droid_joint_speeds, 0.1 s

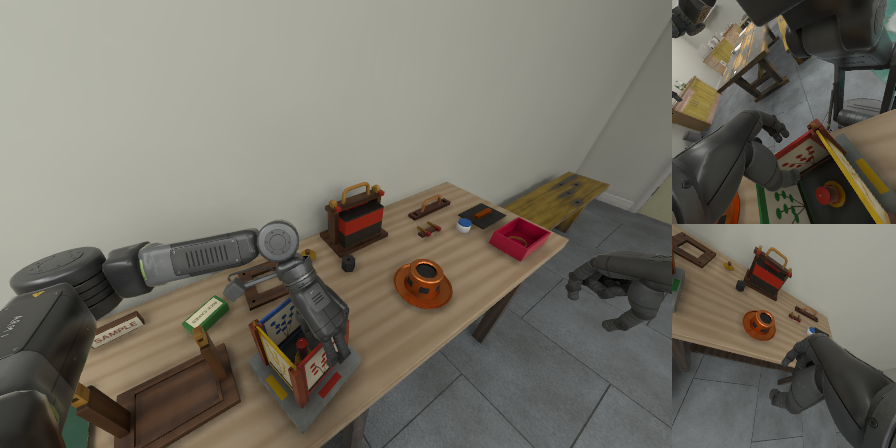R joints 77 85 -63 120 89 -67 11, 401 -338 303, -1 -1 -100, 91 42 -1, 25, tips 15 19 124, 15 75 125, 6 43 74, -10 40 66, -21 39 59. L joints 71 46 -78 113 110 -73 -63, 317 94 180, -1 -3 -100, 55 84 -3, 52, tips 15 -13 124, 24 -80 125, 7 -80 125, -10 -40 66, -22 -40 58. Torso joints 354. Base. Camera 80 16 660, 78 16 -61, 20 -98 0

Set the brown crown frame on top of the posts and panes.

[0.00, 0.00, 0.00, 0.00, 0.00, 0.00, 0.00, 0.74, 0.000, 0.000, 0.000, 0.000, 0.000, 0.000, 0.000, 0.000, 0.000, 0.000, 0.000, 0.000, 0.000, 0.000, 0.000, 0.06, 0.01, 0.04, 0.04, 0.05, -0.04, 0.06, 0.47, 0.000, 0.000, 0.000, 0.000, 0.000, 0.000, 0.000, 0.000, 0.000, 0.000, 0.000, 0.000, 0.000, 0.000, 0.000, 0.000, 0.000, 0.000, 0.00]
